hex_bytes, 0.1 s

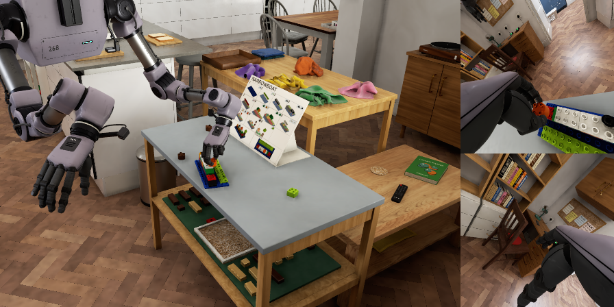R -349 528 793, -16 96 -24, -18 -27 -95, 96, tips 15 -12 123, 26 105 124, 5 106 125, -16 106 122, -40 102 103. L -60 770 1427, 2 100 0, 51 0 86, 24, tips 15 -28 124, 22 -67 125, 5 -67 125, -12 -43 56, -28 -40 50. Base. Camera 869, 0 46 89, 100 -1 0

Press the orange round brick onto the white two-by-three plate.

8008008008008008000008008008008008008008008008008008008008008008008A985C80C80A8098FDE86800800800800800800800800800800800800800800800800800800
